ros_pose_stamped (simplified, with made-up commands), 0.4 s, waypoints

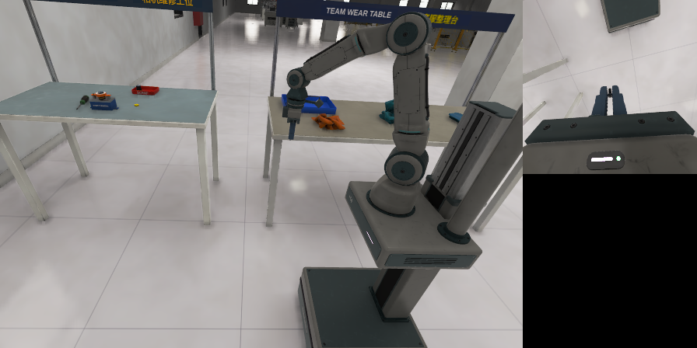R 402 -250 1027, 0 1 -100, 17 99 1, 8. Base. Camera 579 717 1476, -6 -83 -55, -100 3 6
pose: {position: {x: 0.4017, y: -0.2500, z: 1.0265}, orientation: {x: -0.084, y: -0.996, z: -0.003, w: 0.000}}
gripper: {position: 0.0081}
base: {forward: 0.0000, left: 0.0000, turn_left: 0.000}

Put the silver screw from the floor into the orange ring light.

pose: {position: {x: 0.4013, y: -0.2499, z: 1.0267}, orientation: {x: -0.084, y: -0.996, z: -0.003, w: 0.000}}
gripper: {position: 0.0070}
base: {forward: 0.0558, left: 0.0003, turn_left: 0.013}
